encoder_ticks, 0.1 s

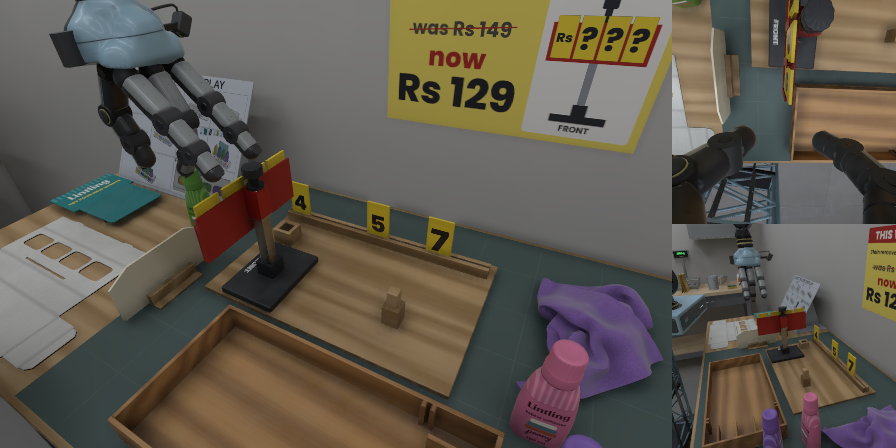R joints 16 -3 15 137 -4 45 79, 442 -25 1145, 1 -6 -100, 21 -97 7, 53, tips 0 -39 176, 30 124 157, 0 37 178, -30 124 157. Torso joints 574. Camera 262 -505 1349, 58 58 -57, 68 -73 -5
2232,2018,2215,3610,1999,2556,2950,53,0,-39,176,30,124,157,0,37,178,-30,124,157,574

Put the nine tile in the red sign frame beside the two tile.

2243,1945,2217,3644,2027,2597,2916,74,0,-50,176,30,125,156,0,48,178,-30,125,157,574
